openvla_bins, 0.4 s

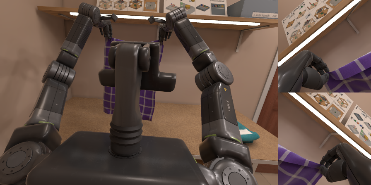R 129 -310 806, -7 51 86, 0 -86 51, 0, tips 17 43 122, 21 57 125, 4 56 124, -13 53 121, -28 55 109. L -178 -331 814, 4 52 85, -14 85 -51, 0, tips 15 -44 121, 21 -58 125, 4 -56 124, -13 -53 122, -28 -55 109. Base. Camera 510, 6 -95 -31

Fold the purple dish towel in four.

136 118 126 131 129 128 0 128 128 128 128 128 128 128 128 128 128 128 128 128 128 128 137 118 126 131 128 128 0 128 128 128 128 128 128 128 128 128 128 128 128 128 128 128 128 128 128
